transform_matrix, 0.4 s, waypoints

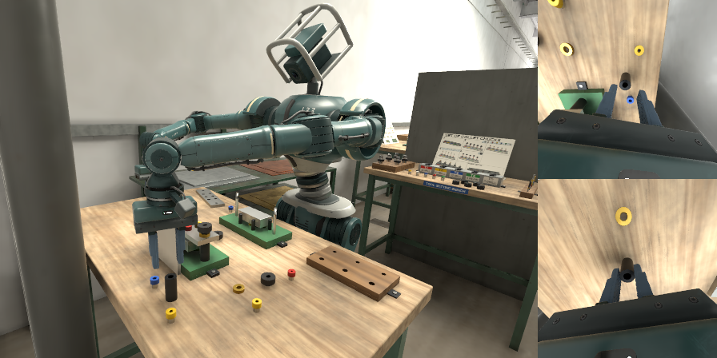R 436 -390 48, 0 -1 -100, -100 0 0, 23. L 628 145 95, -1 0 -100, 97 -26 -1, 36. Base. Camera 854 651 402, -68 -69 -25, -72 69 5
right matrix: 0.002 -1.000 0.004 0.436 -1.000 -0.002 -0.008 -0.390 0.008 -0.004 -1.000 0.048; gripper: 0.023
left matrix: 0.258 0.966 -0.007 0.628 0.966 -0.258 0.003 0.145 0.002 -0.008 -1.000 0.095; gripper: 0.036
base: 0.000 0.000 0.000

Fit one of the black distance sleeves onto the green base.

right matrix: 0.003 -1.000 0.006 0.370 -1.000 -0.003 -0.005 -0.272 0.005 -0.006 -1.000 0.117; gripper: 0.000
